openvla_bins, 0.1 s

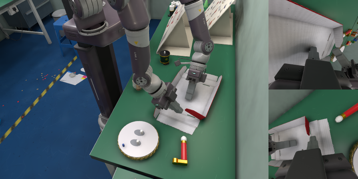R 177 82 761, 66 60 45, -48 80 -36, 0. L 243 32 842, -22 95 20, -45 9 -89, 0. Base. Camera 661, -11 -70 -71

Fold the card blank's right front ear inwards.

112 121 129 129 126 129 1 128 128 128 128 128 128 0 128 128 128
